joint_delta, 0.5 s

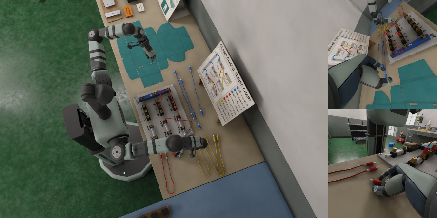R joints 113 14 4 84 10 -82 -123, 356 -272 811, -57 -35 -74, -53 85 0, 12, tips 14 22 105, 13 57 106, 5 36 63, -8 34 55. L joints 157 76 45 107 71 -38 -113, 403 331 997, -1 0 -100, -45 89 1, 13, tips 13 -22 104, 13 -58 105, 6 -37 62, -8 -33 56. Torso joints 658. Base. Camera 254 -524 2408, 8 33 -94, 94 -33 -4

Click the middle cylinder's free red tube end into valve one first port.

R494500501496499500500488t499507500i500492500m500500500r500500500 L499498500500498500502499t500500500i500500500m500501500r500499499 B500500500
